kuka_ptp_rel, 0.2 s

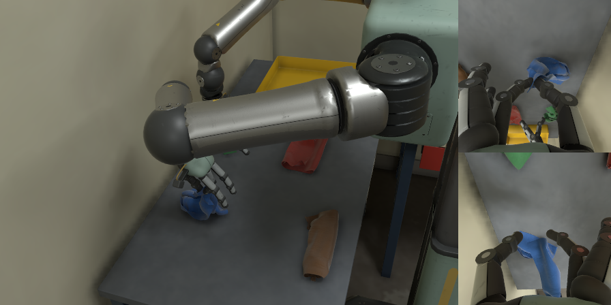R joints 88 22 -114 84 -65 0 -27, 557 -125 133, 1 1 -100, -100 0 -1, 40, tips 0 -30 145, 23 102 129, 0 28 147, -23 102 129. L joints 86 30 -107 97 -63 -1 -32, 510 93 159, -2 -17 -99, 99 -14 1, 0, tips 0 8 146, 23 -78 145, 0 -8 148, -23 -78 145. Torso joints 872. Base. Camera 60 932 998, 32 -73 -61, -94 -35 -7

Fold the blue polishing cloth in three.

R: PTP_REL {A1 -0.24, A2 3.65, A3 0.95, A4 2.67, A5 2.13, A6 0.51, A7 -1.26}
R: GRIP(50.3)
R: SET_thumb({thumb_x 0.0, thumb_y -6.8, thumb_z 0.0})
R: SET_middle({middle_x 0.0, middle_y 7.4, middle_z 0.1})
L: PTP_REL {A1 0.68, A2 2.15, A3 1.37, A4 2.18, A5 -0.05, A6 0.90, A7 1.02}
L: GRIP(0.1)
